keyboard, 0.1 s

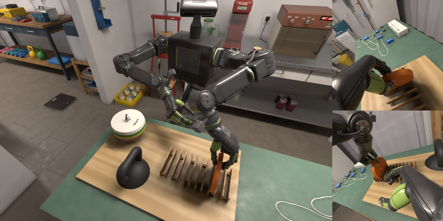R 100 493 498, 84 45 -29, -33 0 -94, 43, tips 15 18 124, 23 76 126, 6 77 125, -10 40 66, -21 39 60. L 176 499 286, -10 97 -24, -92 1 39, 12, tips 14 -33 125, 24 -60 126, 6 -60 126, -10 -40 66, -22 -39 60. Base. Camera 637, -1 67 74, 100 1 0

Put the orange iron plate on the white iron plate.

R> z10 L> x12 thumb 1 -10 -3 index -1 -2 -1
